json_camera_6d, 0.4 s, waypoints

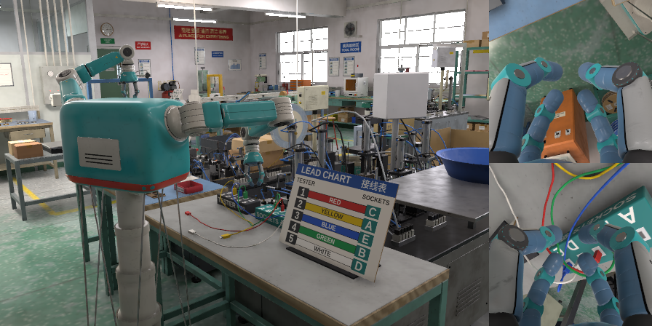R 44 82 1781, 9 98 -16, 77 3 63, 25, tips 0 -19 123, 19 0 123, 0 19 123, -19 0 123. L -541 -306 2056, 3 98 20, 88 7 -47, 24, tips 0 19 123, 19 0 123, 0 -19 123, -19 0 123. Base. Camera 628, -2 -98 -21
{"right": {"position": [0.044, 0.082, 1.781], "rotation": [-0.628, 0.177, 0.758, 0.773, 0.033, 0.633], "gripper": 0.025, "thumb": [0.000, -0.019, 0.123], "index": [0.019, 0.000, 0.123], "middle": [0.000, 0.019, 0.123], "ring": [-0.019, 0.000, 0.123]}, "left": {"position": [-0.541, -0.306, 2.056], "rotation": [0.471, -0.194, 0.861, 0.882, 0.069, -0.467], "gripper": 0.024, "thumb": [0.000, 0.019, 0.123], "index": [0.019, 0.000, 0.123], "middle": [0.000, -0.019, 0.123], "ring": [-0.019, 0.000, 0.123]}, "base": [0.000, 0.000, 0.000]}

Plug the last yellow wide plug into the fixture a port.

{"right": {"position": [-0.002, 0.125, 1.724], "rotation": [-0.857, -0.204, 0.474, 0.418, 0.263, 0.869], "gripper": 0.025, "thumb": [0.000, -0.019, 0.123], "index": [0.019, 0.000, 0.123], "middle": [0.000, 0.019, 0.123], "ring": [-0.019, 0.000, 0.123]}, "left": {"position": [-0.541, -0.306, 2.056], "rotation": [0.471, -0.194, 0.861, 0.882, 0.069, -0.467], "gripper": 0.024, "thumb": [0.000, 0.018, 0.123], "index": [0.019, 0.000, 0.123], "middle": [0.000, -0.019, 0.123], "ring": [-0.019, 0.000, 0.123]}, "base": [0.000, 0.000, 0.000]}
